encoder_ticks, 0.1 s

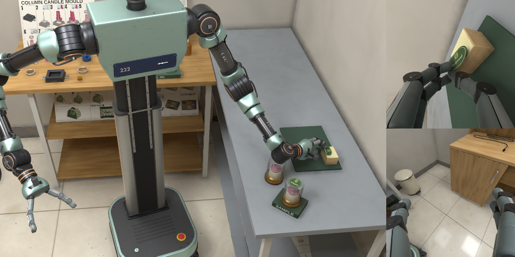R joints -47 63 101 15 15 121, 390 -419 953, 80 34 -49, 41 -91 2, 126, tips 0 -75 146, 12 74 147, -12 74 147. L joints 6 25 54 -47 -78 123, 337 680 893, -19 93 -31, 21 -27 -94, 0, tips 0 4 145, 12 -6 146, -12 -4 146. Torso joints 865. Base. Camera 1405 -296 2140, -71 26 -65, 34 94 1
1508,2763,3194,2222,2214,3423,126,0,-75,146,12,74,147,-12,74,147,2112,2335,2660,1511,1164,3448,0,0,4,145,12,-6,146,-12,-4,146,865,0,0,2048

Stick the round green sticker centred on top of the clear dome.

1510,2763,3197,2220,2209,3425,126,0,-75,146,12,74,147,-12,74,147,2116,2334,2657,1509,1156,3423,0,0,0,143,12,-5,146,-12,-2,145,864,0,0,2048
